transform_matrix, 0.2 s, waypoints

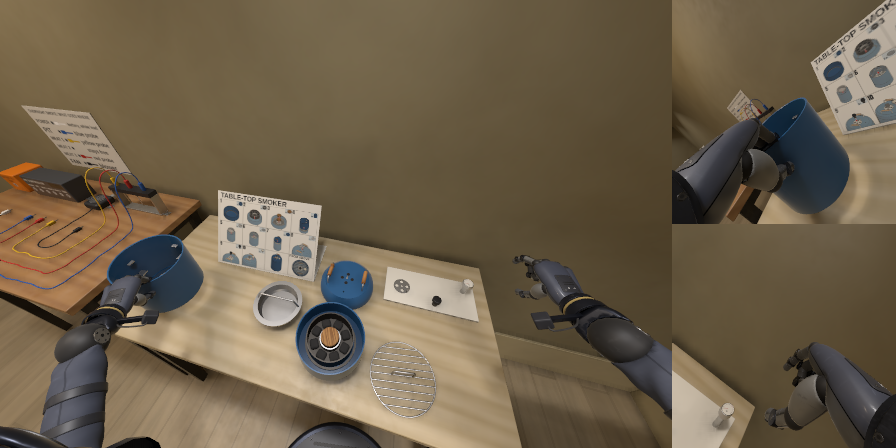R 523 -435 260, 57 0 -82, 82 1 57, 42, tips 15 8 125, 15 86 125, 6 44 74, -10 40 66, -21 40 59. L 427 578 178, 47 21 -86, -79 -35 -51, 0, tips 16 -39 123, 20 -53 124, 3 -50 124, -12 -55 120, -27 -70 109. Base. Head 6 43. Camera 135 10 761, 73 7 -68, 10 -99 0
right matrix: -0.007 0.821 0.571 0.523 1.000 0.007 0.002 -0.435 -0.002 0.571 -0.821 0.260; gripper: 0.042; thumb: 0.015 0.008 0.125; index: 0.015 0.086 0.125; middle: 0.006 0.044 0.074; ring: -0.010 0.040 0.066; little: -0.021 0.040 0.059
left matrix: 0.405 -0.786 0.467 0.427 -0.914 -0.346 0.209 0.578 -0.003 -0.512 -0.859 0.178; gripper: 0.000; thumb: 0.016 -0.039 0.123; index: 0.020 -0.053 0.124; middle: 0.003 -0.050 0.124; ring: -0.012 -0.055 0.120; little: -0.027 -0.070 0.109
base: 0.000 0.000 0.000
head: 0.101 0.743

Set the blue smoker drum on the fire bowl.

right matrix: -0.007 0.820 0.573 0.521 1.000 0.006 0.003 -0.437 -0.001 0.573 -0.820 0.260; thumb: 0.015 0.007 0.125
left matrix: 0.250 -0.819 0.517 0.423 -0.968 -0.204 0.145 0.548 -0.013 -0.537 -0.844 0.204; thumb: 0.023 -0.083 0.091; index: 0.019 -0.030 0.112; middle: 0.005 -0.037 0.116; ring: -0.012 -0.053 0.119; little: -0.026 -0.068 0.109
